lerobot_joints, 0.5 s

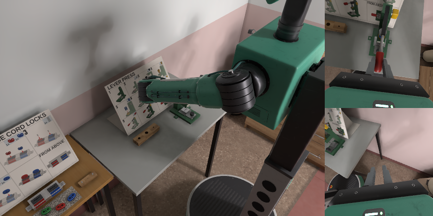R joints -3 19 47 108 59 -102 120, 434 -532 206, 54 39 -74, 58 -82 0, 21. L joints 65 7 -111 118 31 -97 -61, 371 -52 155, 48 1 -88, 1 -100 0, 21. Torso joints 814. Base. Camera -187 866 1081, 50 -54 -68, -73 -68 1
{"right_j1.pos": -2.8, "right_j2.pos": 18.9, "right_j3.pos": 47.3, "right_j4.pos": 107.9, "right_j5.pos": 58.5, "right_j6.pos": -102.2, "right_j7.pos": 120.1, "right_grip.pos": 20, "left_j1.pos": 64.5, "left_j2.pos": 6.6, "left_j3.pos": -110.9, "left_j4.pos": 118.2, "left_j5.pos": 31.4, "left_j6.pos": -97.3, "left_j7.pos": -60.9, "left_grip.pos": 20, "t1.pos": 814.1, "forward.pos": 0.0, "left.pos": 0.0, "turn_left.pos": 0.0}

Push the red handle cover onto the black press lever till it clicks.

{"right_j1.pos": -2.8, "right_j2.pos": 18.8, "right_j3.pos": 47.3, "right_j4.pos": 108.0, "right_j5.pos": 58.6, "right_j6.pos": -102.3, "right_j7.pos": 120.1, "right_grip.pos": 20, "left_j1.pos": 64.3, "left_j2.pos": 6.4, "left_j3.pos": -111.1, "left_j4.pos": 118.4, "left_j5.pos": 31.2, "left_j6.pos": -97.6, "left_j7.pos": -60.6, "left_grip.pos": 29, "t1.pos": 814.0, "forward.pos": -0.5, "left.pos": 0.0, "turn_left.pos": 0.0}
